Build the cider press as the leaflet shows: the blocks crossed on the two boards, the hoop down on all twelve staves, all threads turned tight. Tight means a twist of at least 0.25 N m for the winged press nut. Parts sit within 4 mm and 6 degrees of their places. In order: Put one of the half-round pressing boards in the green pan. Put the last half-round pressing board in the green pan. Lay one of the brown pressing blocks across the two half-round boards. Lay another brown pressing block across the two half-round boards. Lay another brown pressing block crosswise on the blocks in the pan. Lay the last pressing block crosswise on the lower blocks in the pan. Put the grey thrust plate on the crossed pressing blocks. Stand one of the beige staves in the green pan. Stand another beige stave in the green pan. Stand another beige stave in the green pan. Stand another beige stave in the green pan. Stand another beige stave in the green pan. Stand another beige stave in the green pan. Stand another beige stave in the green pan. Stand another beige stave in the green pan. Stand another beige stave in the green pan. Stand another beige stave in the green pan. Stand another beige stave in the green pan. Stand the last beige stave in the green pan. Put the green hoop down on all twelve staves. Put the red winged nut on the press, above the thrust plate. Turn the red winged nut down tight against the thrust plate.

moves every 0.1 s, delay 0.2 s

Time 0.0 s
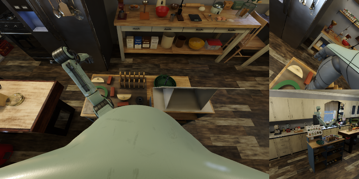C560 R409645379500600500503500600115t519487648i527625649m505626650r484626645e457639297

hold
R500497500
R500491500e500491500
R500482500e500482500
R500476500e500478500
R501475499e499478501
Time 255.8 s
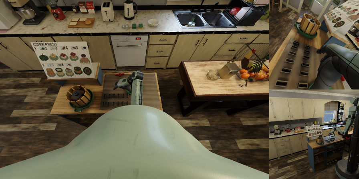C560 R473700360501600494405502530095t514480644i530647638m507540599r482649636e502660275

R450485489500496501500
R450485490500496501500
R451485491500496501500
R451484492500496501500
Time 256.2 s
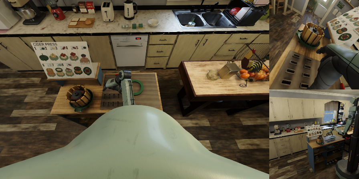C560 R452693355501600495403502524091t514483646i530647639m507540599r481652635e496661275

R450485493500496501500
R449488494501495501500
R448491494501495501500
R448493494500496501500
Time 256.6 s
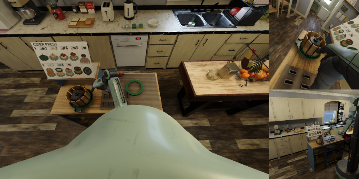C560 R430686351502600495402503518091t514483646i530647639m507540599r481652635e489659278

R448495496500496501500
R447497497501496501500
R447498497501496502500
R448500498501496502500
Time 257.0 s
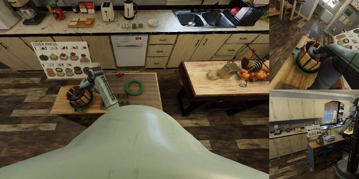C560 R407683348502600495401503511091t514483646i530647639m507540599r481652635e478655284

R448501500501496501500
R456503500501496501500
R468507501
R482508501501499501500
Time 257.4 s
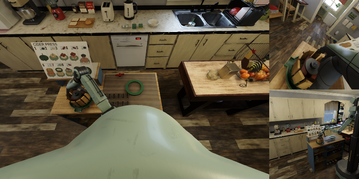C560 R383683347502600496400502505091t514483646i530647639m507540599r481652635e466648289

hold
hold
R501500501500500501500
hold
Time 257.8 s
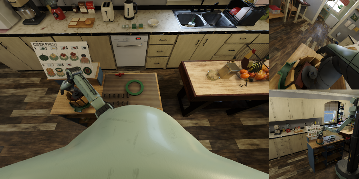C560 R374686347502600497400502502091t514483646i530647639m507540599r481652635e460644291

Rt501504501i499500500r500499501
Rt503518503i497488506r502484508
Rt503519503i498484508
Rt504520502i499484507r502484507
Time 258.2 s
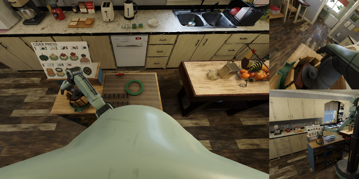C560 R374686347501600497400501502091t514484646i530646639m507540599r481652635e460644291

Rt503515500i500485505r501484505
Rt502510500i500489503r501487504
Ri500489503r500489502
Ri500491502r500493501
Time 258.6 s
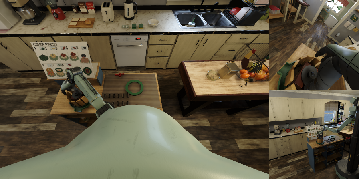C560 R374686347501600497400501502058t518507649i528628647m507540599r483632644e460644291

Ri500493501r500494500
Ri500495500r500494500
Ri500496500r500495499
Ri500496500
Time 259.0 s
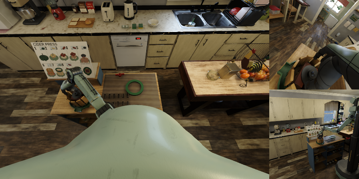C560 R374686347501600497400501502047t519512649i528615650m507540599r484619646e460644291

hold
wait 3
R500499501
hold
hold
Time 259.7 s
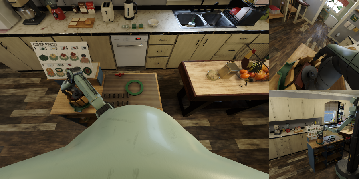C560 R374686347501600497400501502044t519512649i528610650m507540599r484614645e460644291

R502499500
R512495503500501500500
R524492506500503500500
R537494510499504500500
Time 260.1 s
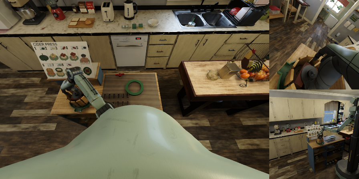C560 R375685348501600497400501502044t519512649i528610650m507540599r484614645e461644291

R547498513499505500500
R550501514499505500500
R550504513499505499500
R549505513499505499500
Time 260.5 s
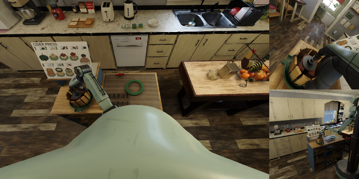C560 R392683353500600496400500509044t519512649i528610650m507540599r484614645e469649290

R549506514499505499500
R549510514499505499500
R549513514499506499500
R548515513500505499500
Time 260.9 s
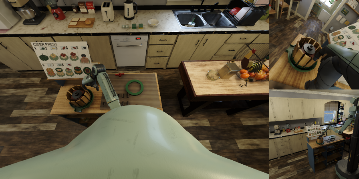C560 R414685359500600495401501517044t519512649i528610650m507540599r484614645e480653288

R547516513500505499500
R547517513499505499500
R548516513499505499500
R548515513500505499500
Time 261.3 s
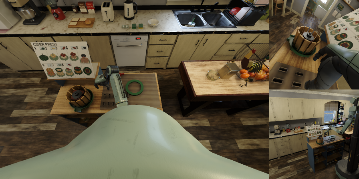C560 R435692364500600494403501525044t519512649i528610650m507540599r484614645e489656285

R547516513500505499500
R547516513499505499500
R547515513499505499500
R547515513500505499500
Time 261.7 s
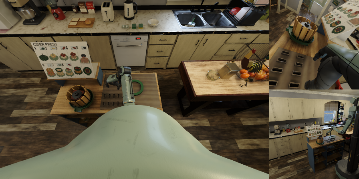C560 R456699370499600493405501532044t519512649i528610650m507540599r484614645e496657285

R547516513500505499500
R547516513500506499500
R547515513500506499500
R547515513500505499500
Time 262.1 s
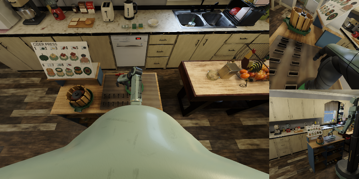C560 R477706376499600492408502539044t519512649i528610650m507540599r484614645e502656287

R545515513500504499500
R534516509500503500500
R522515506500503500500
R510509503
